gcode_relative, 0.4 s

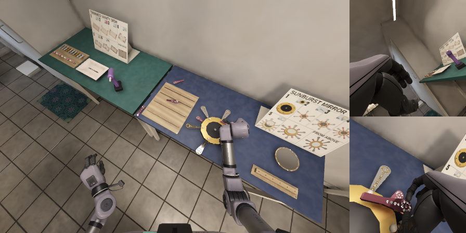R 470 -387 48, 0 0 -100, 65 -76 0, 12, tips 14 27 108, 22 63 109, 5 45 62, -12 43 56, -28 40 51. L 261 400 144, 63 44 -64, -53 -37 -77, 34, tips 15 -22 125, 23 -72 125, 5 -72 125, -11 -40 66, -27 -38 59. Base. Head 0 66. Camera 219 0 786, 41 0 -91, 0 -100 0

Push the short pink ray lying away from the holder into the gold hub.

T1 G91 G1 X-98.9 Y-27.6 Z-5.9 A-0.2 B0.0 C-2.3 S0.0
